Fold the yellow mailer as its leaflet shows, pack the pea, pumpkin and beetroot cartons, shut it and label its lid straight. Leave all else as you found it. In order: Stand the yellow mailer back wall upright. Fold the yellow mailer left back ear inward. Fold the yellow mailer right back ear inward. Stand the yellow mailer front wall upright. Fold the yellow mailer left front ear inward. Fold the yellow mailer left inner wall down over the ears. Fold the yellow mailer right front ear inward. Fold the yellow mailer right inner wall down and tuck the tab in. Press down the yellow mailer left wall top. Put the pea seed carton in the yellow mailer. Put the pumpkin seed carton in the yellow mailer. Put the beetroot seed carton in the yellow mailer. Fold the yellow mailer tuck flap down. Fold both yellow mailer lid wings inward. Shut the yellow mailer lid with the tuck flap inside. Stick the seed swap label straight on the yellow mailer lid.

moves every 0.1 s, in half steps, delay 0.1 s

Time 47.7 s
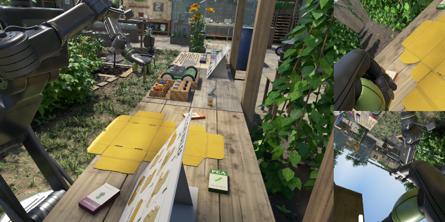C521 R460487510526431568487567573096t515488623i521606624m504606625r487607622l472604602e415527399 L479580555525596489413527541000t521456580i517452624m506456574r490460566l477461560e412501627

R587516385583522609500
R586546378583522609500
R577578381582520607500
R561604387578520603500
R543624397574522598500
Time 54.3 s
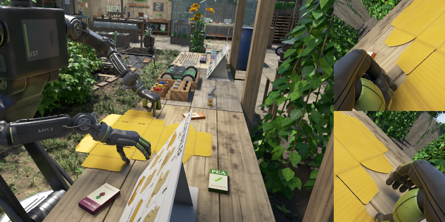C521 R481621444535593507591464520055t515513625i521583625m504583625r488583622l473585610e374582402 L492625553525596488413528540000t521456580i518454624m506456574r490460566l477461560e416551622

Li500501500
R496500498 L497496500i500501500
R499478499t501494500 L499476499
R501452499 L501450499
R496424498t500500499 L494424500i500498501
R487418501t500503500 L487418501
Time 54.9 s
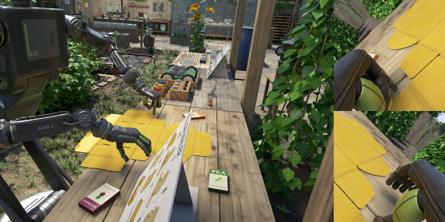C521 R481616444535593507591464520060t516507625i521583625m504583625r488583622l473585610e375581401 L493620553525596488413527540000t521456580i518455624m506456574r490460566l477461560e418547623

R487446501t500504500 L487446501i500498501
R494480500 L493480498
hold
Rt499501500
hold
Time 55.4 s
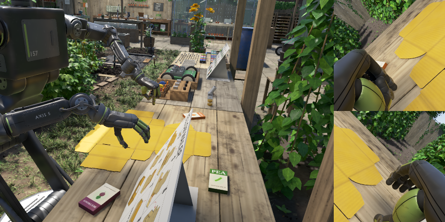C521 R480605444535593507591464520057t516511625i521583625m504583625r488583622l473585610e375578398 L491609553525596488412527540000t521456580i518453624m506456574r490460566l477461560e419535626

hold
B497503497
B488511489
B477522478
B468531470
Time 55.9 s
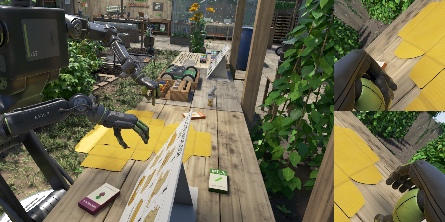C521 R477606444535593507592464518056t515511625i521583625m504583625r488583622l473585610e369578403 L491609553524596488413527542000t521456580i518453624m506456574r490460566l477461560e420535630

B465535467
B468532470
B477522478
B489510489
hold
